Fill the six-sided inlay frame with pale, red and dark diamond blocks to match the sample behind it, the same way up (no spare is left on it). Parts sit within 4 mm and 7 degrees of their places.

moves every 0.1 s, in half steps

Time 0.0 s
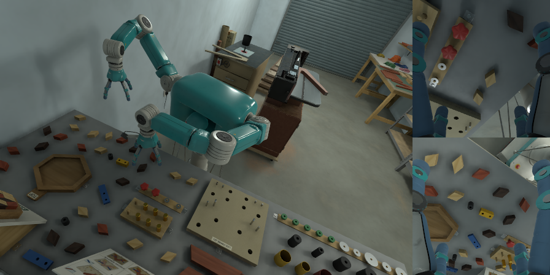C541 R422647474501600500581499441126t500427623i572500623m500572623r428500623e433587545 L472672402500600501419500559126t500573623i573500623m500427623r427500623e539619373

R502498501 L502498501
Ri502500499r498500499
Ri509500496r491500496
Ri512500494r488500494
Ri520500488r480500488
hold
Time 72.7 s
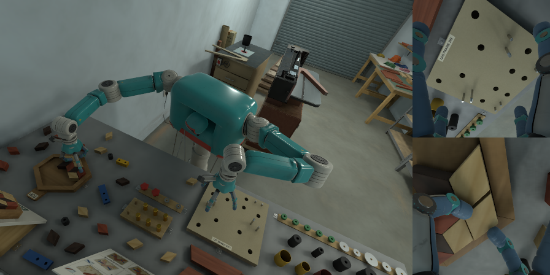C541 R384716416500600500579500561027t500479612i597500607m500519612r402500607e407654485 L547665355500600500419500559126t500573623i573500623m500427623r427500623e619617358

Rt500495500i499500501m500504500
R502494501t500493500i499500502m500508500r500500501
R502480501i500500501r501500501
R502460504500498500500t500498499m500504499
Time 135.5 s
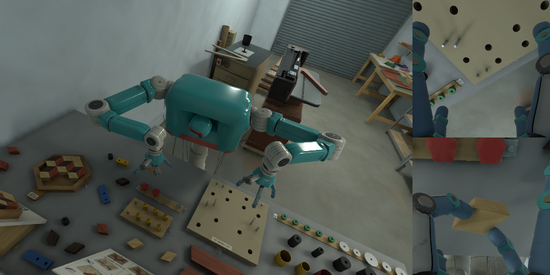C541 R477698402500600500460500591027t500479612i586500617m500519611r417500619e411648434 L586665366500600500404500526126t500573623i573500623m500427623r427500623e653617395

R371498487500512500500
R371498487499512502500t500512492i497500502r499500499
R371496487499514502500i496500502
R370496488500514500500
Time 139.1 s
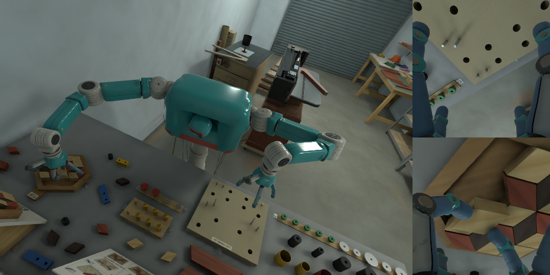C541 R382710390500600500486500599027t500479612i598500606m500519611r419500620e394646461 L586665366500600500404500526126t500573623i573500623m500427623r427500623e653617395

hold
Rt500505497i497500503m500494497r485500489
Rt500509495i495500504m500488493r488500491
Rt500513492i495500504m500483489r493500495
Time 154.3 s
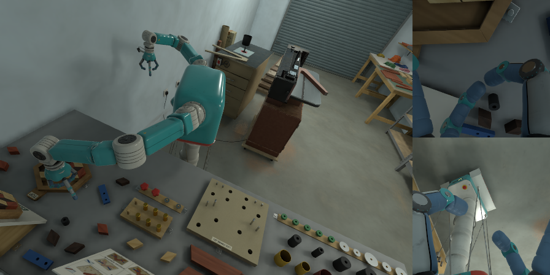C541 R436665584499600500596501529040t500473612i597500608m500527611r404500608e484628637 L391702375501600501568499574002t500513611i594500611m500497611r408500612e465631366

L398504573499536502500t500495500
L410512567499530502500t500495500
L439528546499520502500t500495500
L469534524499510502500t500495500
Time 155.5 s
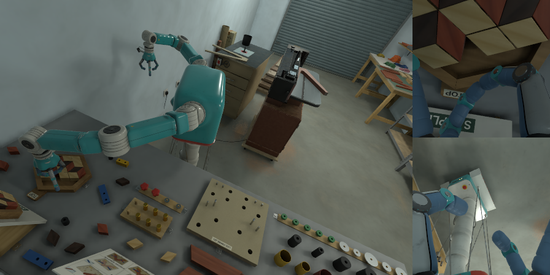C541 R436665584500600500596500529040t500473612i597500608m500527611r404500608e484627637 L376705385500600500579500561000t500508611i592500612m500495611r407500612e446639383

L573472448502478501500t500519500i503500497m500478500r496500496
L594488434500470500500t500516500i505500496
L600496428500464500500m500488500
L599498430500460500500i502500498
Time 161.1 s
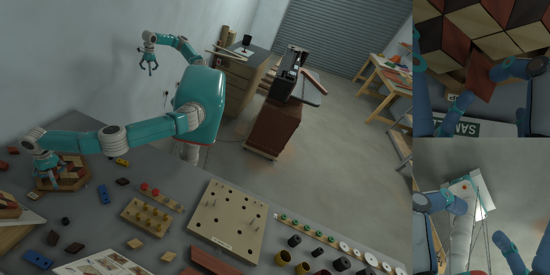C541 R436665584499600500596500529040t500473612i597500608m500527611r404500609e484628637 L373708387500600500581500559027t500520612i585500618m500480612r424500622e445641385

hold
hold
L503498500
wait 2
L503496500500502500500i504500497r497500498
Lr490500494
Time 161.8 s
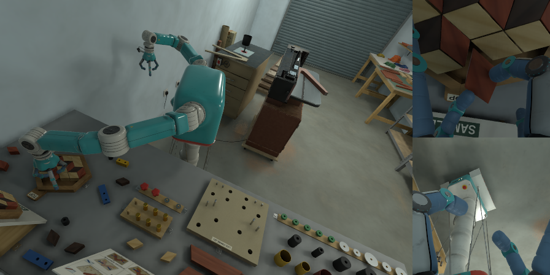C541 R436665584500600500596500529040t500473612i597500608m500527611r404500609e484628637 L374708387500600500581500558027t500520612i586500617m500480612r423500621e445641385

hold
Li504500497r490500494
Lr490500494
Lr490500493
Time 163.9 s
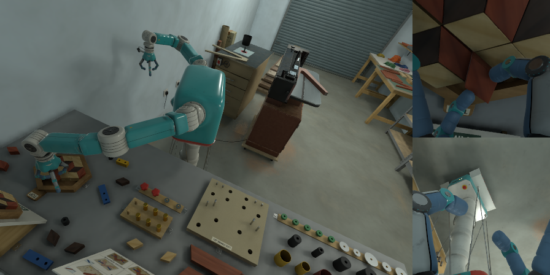C541 R436665584500600500596500529040t500473612i597500608m500527611r404500609e484628637 L373714389500600500581500559027t500520612i592500612m500480612r402500607e444644387

L501504498
hold
hold
L502498501t500490493i503500497m500516490
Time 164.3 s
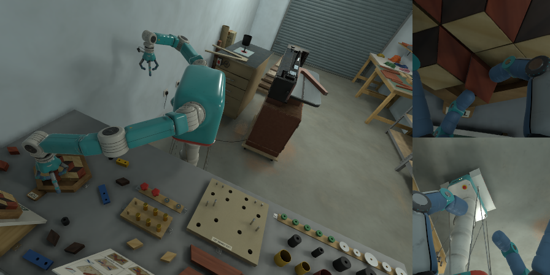C541 R436665584500600500596500529040t500473612i597500608m500527611r404500608e484628637 L373715389500600500581500559027t500520612i592500612m500480612r402500607e444645387

L502500501t500496497i501500499m500507496
Lt500501500i499500500m500499500r501500500
Lt500502500m500498500r501500500
Lt500504500i501500499m500496500r499500500
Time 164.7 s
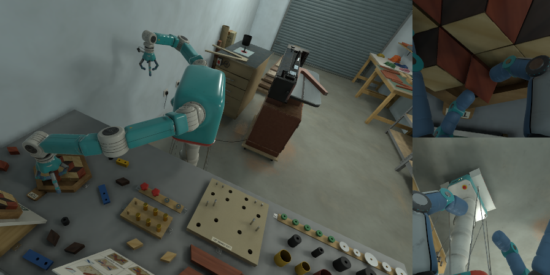C541 R436665584500600500596500529040t500473612i597500608m500527611r404500608e484628637 L373715389500600500581500559027t500521612i589500614m500480611r405500609e444645388

L503492500t500507500i504500497m500493500r497500498
L503478500t500505500i506500495r499500500
L505458496500498500500i506500495
L525432484500494500500i503500497r501500500
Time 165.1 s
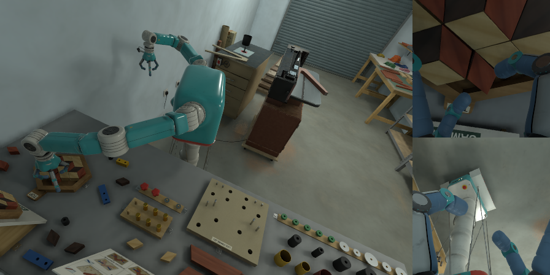C541 R436665584500600500596500529040t500473612i597500608m500527611r404500609e484628637 L373711389500600500580500560040t500527612i592500613m500474611r404500608e444642386

L551420466500486500500i503500497
L581444444500474500500i503500497e574446420
Re501490498 L599478427500464500500i506500494r499500499
L601496414500458500500
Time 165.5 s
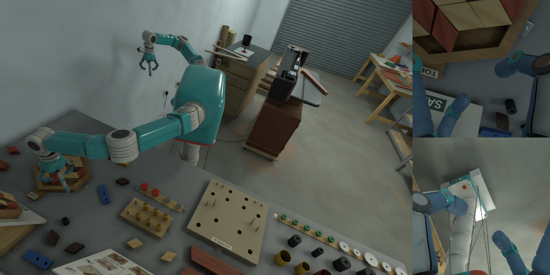C541 R436665584500600500596500529040t500473612i597500608m500527611r404500609e484627637 L389700377500600499568500573041t500527612i591500613m500473612r406500611e460631370

L596498408502452501500r498500498
L588496401502450501500i503500497
L582496394501450498500i503500497
L571498385501450498500r498500498
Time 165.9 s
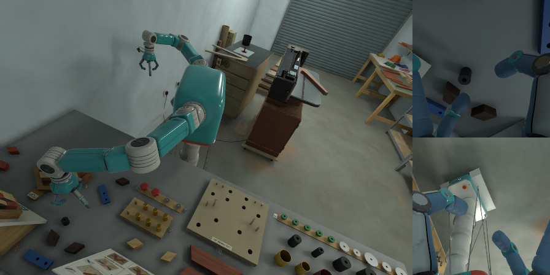C541 R436665584500600500596500529040t500473612i597500608m500527611r404500609e484626637 L408700356500600500537500593041t500527612i593500612m500473612r407500612e478626360

L560498382500452500500
L551498378500454500500r498500498
L544504380500460500500r498500498
L532538403500470500500r498500498
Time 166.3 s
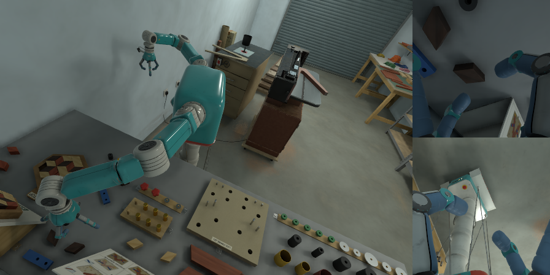C541 R436665584499600500596501529040t500473612i597500608m500527611r404500609e484626637 L420700329500600501503499600041t500527612i593500612m500473612r409500613e484627357

L518572433498482499500r498500498
L508578466498492499500
R501498498 L504564488
L501534498r496500497
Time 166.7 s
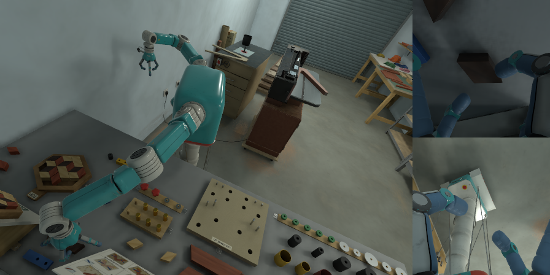C541 R436665584500600500596500529040t500473612i597500608m500527611r404500609e484626637 L422716320500600501494499600041t500527612i593500612m500473612r410500614e479637358

R502496501 L502510501
hold
R502498501 Lr497500497
L500498500t500495500m500505500r497500497
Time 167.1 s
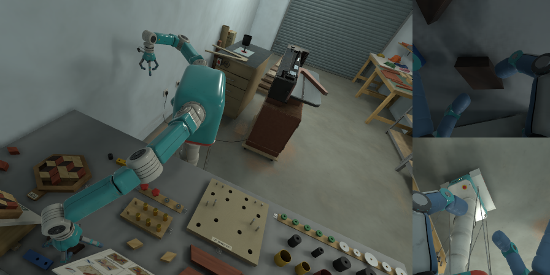C541 R436665584500600500596500529040t500473612i597500608m500527611r404500609e484626637 L422718320500600500494500600041t500527612i593500612m500473612r407500611e478638358

L500506500500498500500t500494500
L499512502m500506500
L499510502500498500500t500496500m500506500
L500502500t500497500m500506500
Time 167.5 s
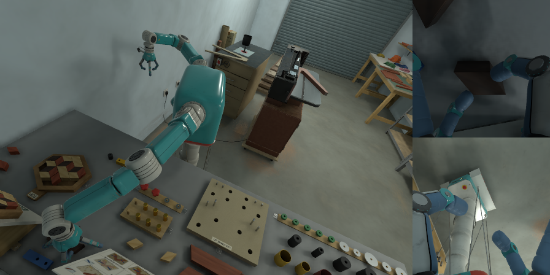C541 R436665584500600500596500529040t500473612i597500608m500527611r404500609e484626637 L422720320500600500493500600029t500521612i593500612m500479612r407500612e477639359

Lt500501499m500501499
Lt500496497i502500498m500508495r498500498
Lt500492494i499500500m500514490r501500500
L502492501t500488493i497500502m500518489r503500502
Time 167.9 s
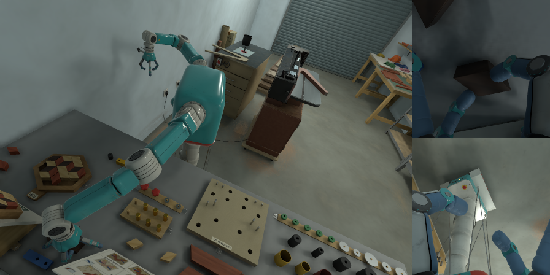C541 R436665584500600500596500529040t500473612i597500608m500527611r404500608e484626637 L422720320500600500493500600027t500521611i591500613m500481611r408500613e477639359

L503468500i496500503r504500503
L500438500i497500502r503500502
L492408514t500488492r502500501
L483398532i499500500m500517488
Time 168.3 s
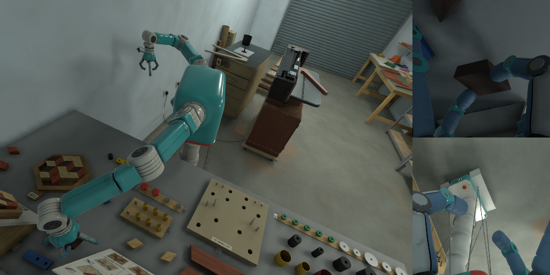C541 R436665584500600500596500529040t500473612i597500608m500527611r404500608e484626637 L421708321500600500493500600026t500521612i584500618m500481612r416500618e480632358

L463426565e502460504
L442466595500498500500e484478511
L431490609e468492516
L431498609500498500500
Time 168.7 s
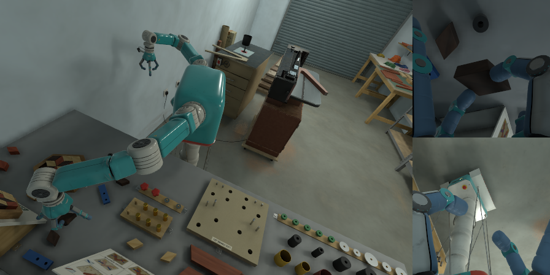C541 R436665584499600500596500529040t500473612i597500608m500527611r404500609e484626637 L410698340500600500492500600026t500521612i581500620m500481612r419500620e478627360

L431498609
L431496609502498501500
L433498610
L433502610500498500500
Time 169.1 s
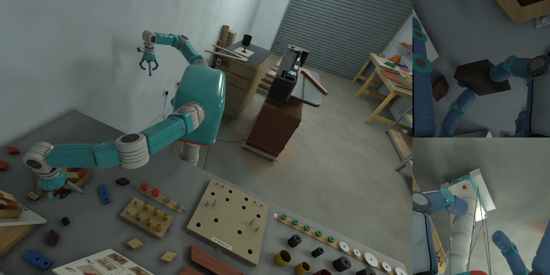C541 R436665584499600500596500529040t500473612i597500608m500527611r404500609e484626637 L394698364500600500491500600026t500521612i581500620m500481612r419500620e466629366

L434514606500498500500
L440530595500498500500
L460544565
L483548532
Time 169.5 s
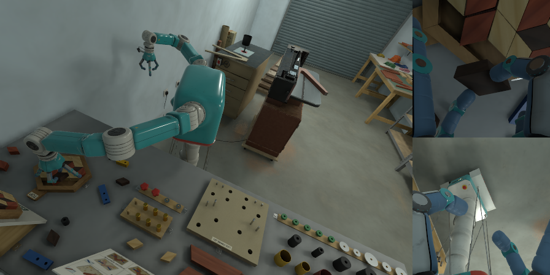C541 R436665585500600500596500529040t500473612i597500608m500527611r404500609e484626637 L382704384501600500489500599026t500521612i581500620m500481612r419500620e452635376

L497530508
L502508501500500503500
hold
hold
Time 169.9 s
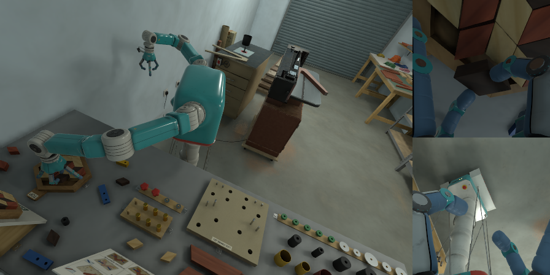C541 R436665584500600500596500529040t500473612i597500608m500527611r404500608e484626637 L381709385500600500489500599026t500521612i581500620m500481612r419500620e452637377

hold
L498500496
L498502493500502500500
L498506496
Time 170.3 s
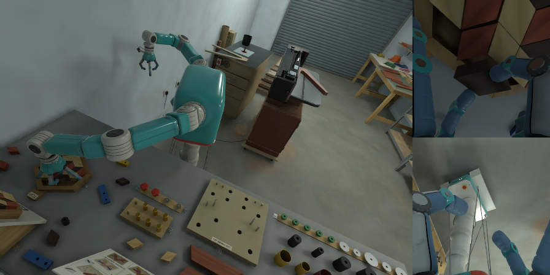C541 R436665584500600500596500529040t500473612i597500608m500527611r404500608e484626637 L381709384500600500490500599026t500521612i581500620m500481612r419500620e451637378

L501508498
L502508501
L499506502
L498504503
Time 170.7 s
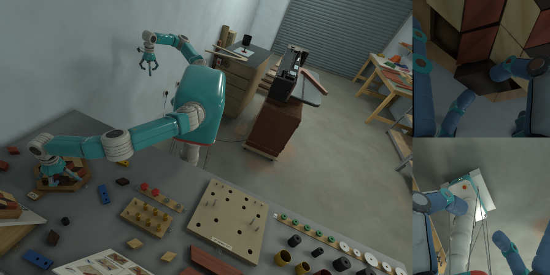C541 R436665584500600500596500529040t500473612i597500608m500527611r404500609e484626637 L380712385500600500490500600026t500521612i581500620m500481612r419500620e451639378

L499504504
L500506503
L500508500
L501508498
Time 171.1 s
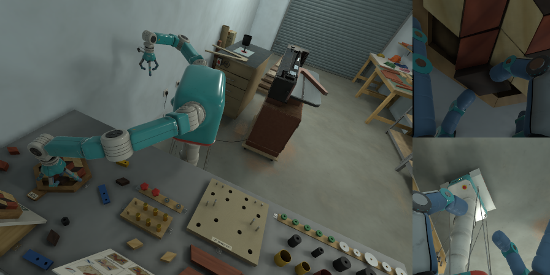C541 R436665584500600500596500529040t500473612i597500608m500527611r404500609e484626637 L380714385500600500490500600026t500521612i581500620m500481612r419500620e450640379

L501508498
L501506498
hold
hold
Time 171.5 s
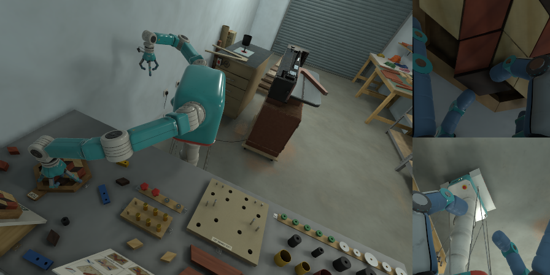C541 R436665584500600500596500529040t500473612i597500608m500527611r404500609e484626637 L380715385500600500490500600026t500521612i581500620m500481612r419500620e450641379

hold
Lt500494496i502500499m500509495r498500499
L503498500t500499500i501500500m500501500r499500500
Lt500502500m500499500
Lt500503500m500497500
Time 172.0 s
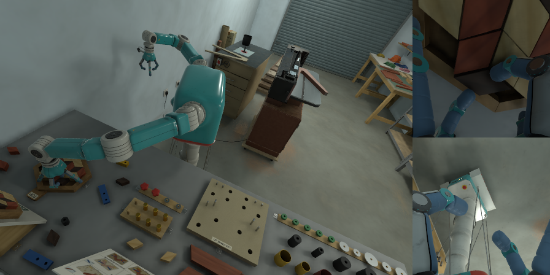C541 R436665584500600500596500529040t500473612i597500608m500527611r404500608e484626637 L380715385500600500490500600027t500522612i581500620m500481612r418500620e450641379

L500496500t500505500m500495500
L500494500t500505500i507500496m500492500r494500496
L502482501i511500492r491500494
L507464500t500501499
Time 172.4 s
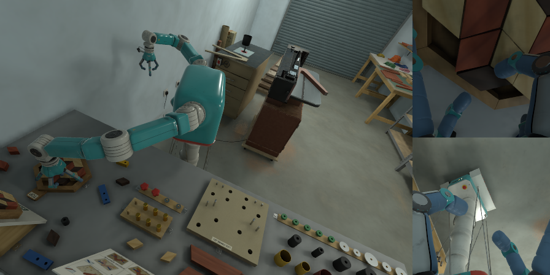C541 R436665584500600500596500529040t500473612i597500608m500527611r404500609e484626637 L380713385500600500490500600039t500527612i587500616m500474612r413500616e450640379

L525438504500504500500i510500492r493500495
L550422511500512500500r495500496
L583438513500524500500m500500499
L609466519500536500500i503500498r496500497e581452441
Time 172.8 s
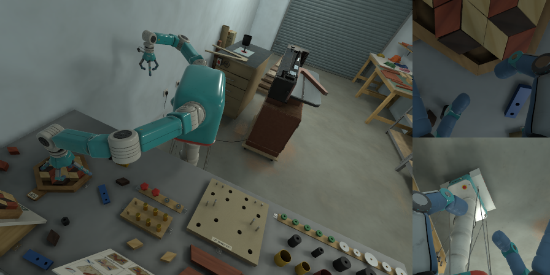C541 R436665584500600500596500529040t500473612i597500608m500527611r404500609e484626637 L393700387499600500503500600040t500527611i595500610m500473611r407500612e460631370

L621488520501544498500r496500497e586458447
L623496521501550498500
L624500522500552497500
L624500522500552497500i501500499
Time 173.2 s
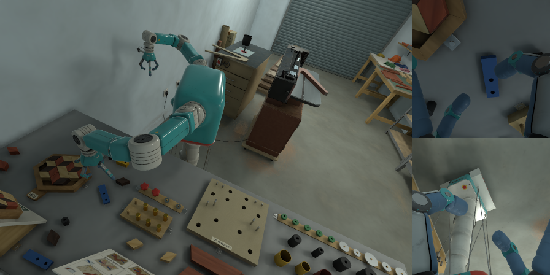C541 R436665584500600500596500529040t500473612i597500608m500527611r404500609e484626637 L420699392499600499540501592040t500527611i595500610m500473611r404500609e479623360

L621502523501548498500
L615510521501542498500
L589544515501530498500
L555576510501518498500
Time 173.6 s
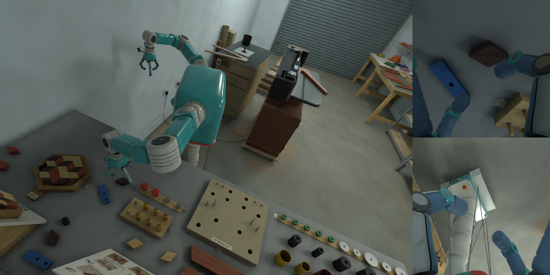C541 R436665585499600500596501529040t500473612i597500608m500527611r404500609e484626637 L442706396500600500563500578040t500527611i595500610m500473611r404500609e493618357

L525576504
R500498497 L507558500
L501530498500500500500
L501508498
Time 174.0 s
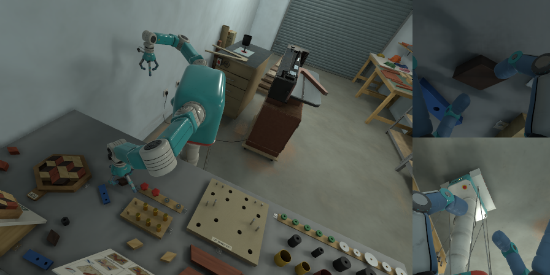C541 R436665584500600500596500529040t500473612i597500608m500527611r404500609e484626637 L443717396500600500565500576040t500527611i595500610m500473611r404500609e489623356

R502496501 L502498501
hold
L500498500t500496500i501500499m500504500
L500506500t500495500m500505500
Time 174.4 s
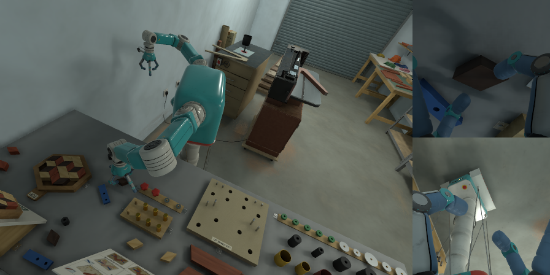C541 R436665584500600500596500529040t500473612i597500608m500527611r404500609e484626637 L443717396500600500565500576037t500525611i595500610m500475611r404500609e489623356

L499514502
L499510502t500496500m500505500
Lm500505500
Lt500497500m500505500
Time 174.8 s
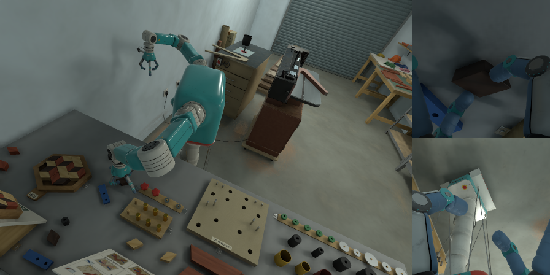C541 R436665584500600500596500529040t500473612i597500608m500527611r404500609e484626637 L443719397500600500565500576028t500521611i595500610m500480611r404500609e488624357

Lt500500499m500502499
Lt500496497i499500500m500508495r503500502
L502494501t500492494i497500502m500514490r505500504
L502472501t500490493i495500504m500516489r505500504
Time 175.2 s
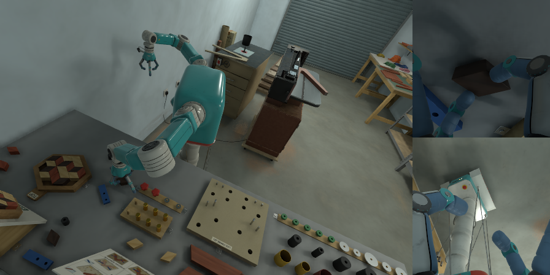C541 R436665584500600500596500529040t500473612i597500608m500527611r404500608e484626637 L443719397500600500565500576027t500521611i591500613m500480611r407500611e488624357

L500444500t500489493i495500504m500517489r505500504
L494416498500496500500i497500502r505500504
L478402496500490500500i498500502r505500504
L443424489500476500500r506500504
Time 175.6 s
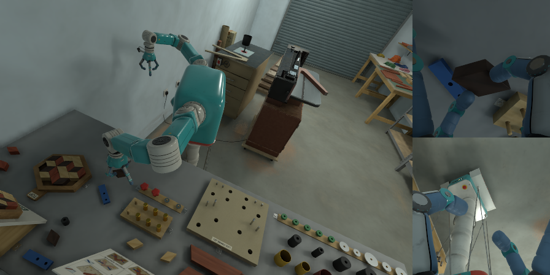C541 R436665584499600500596501529040t500473612i597500608m500527611r404500609e484626637 L439701396499600500560500580027t500521611i587500616m500480611r412500615e494618357

L406458481500460500500t500488493i498500501r506500504
L387484476500450500500e427520517
L383496475500444500500r506500503e418518525
L384496477500442500500e416522531
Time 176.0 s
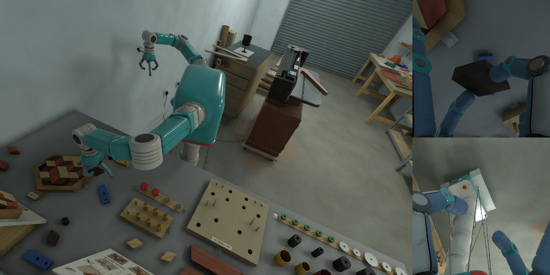C541 R436665584499600500596501529040t500473612i597500608m500527611r404500608e484626637 L414698391500600500525500597027t500521611i581500620m500480611r419500619e480622360

L387502476500444500500e418530535
R501498498 L393520476499450502500r504500502
L405536480499460502500
L438544485499476502500
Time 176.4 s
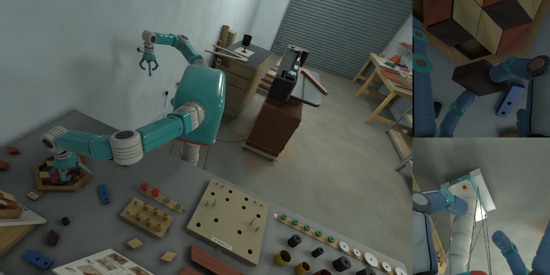C541 R436665584499600500596501529040t500473612i597500608m500527611r404500608e484626637 L392703387501600501491499600027t500521612i580500620m500480611r423500621e462629369

L472546491
L494528495
L501508498499500502500
hold
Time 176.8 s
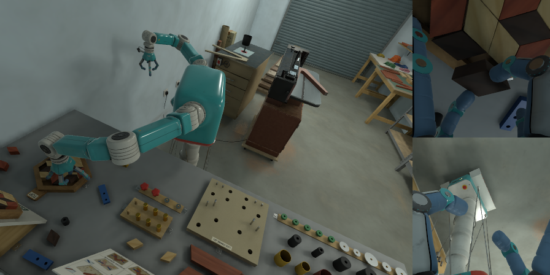C541 R436665584500600500596500529040t500473612i597500608m500527611r404500609e484626637 L390709386501600500489500599027t500521612i580500620m500480611r424500622e458633371

hold
Lt500488492m500517490r493500496
Lr490500494
Lr490500494
